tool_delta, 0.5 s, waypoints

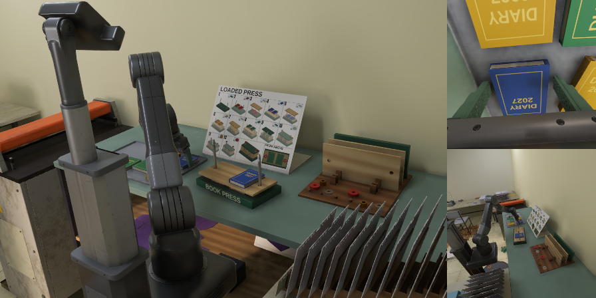R -220 741 1664, 15 97 21, -81 0 59, 90. Base. Camera 760, -3 39 92, 100 7 0

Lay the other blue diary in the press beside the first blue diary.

R500500500500500500461 B500500500
